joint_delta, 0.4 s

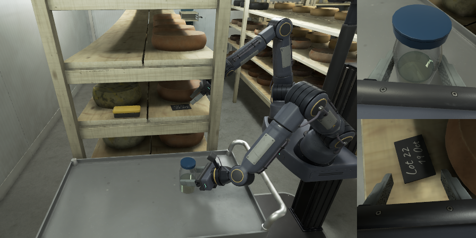R joints -49 25 -43 107 -39 16 49, 569 -168 1063, 69 -4 -72, -13 -99 -6, 78. L joints 10 47 -16 93 100 45 -144, 645 239 918, 74 -52 -43, -58 -82 0, 68. Torso joints 519. Camera 752 930 1569, -9 -87 -49, -100 10 0

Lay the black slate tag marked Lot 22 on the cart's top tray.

R614565581419537467441500 L499500500500500498498490
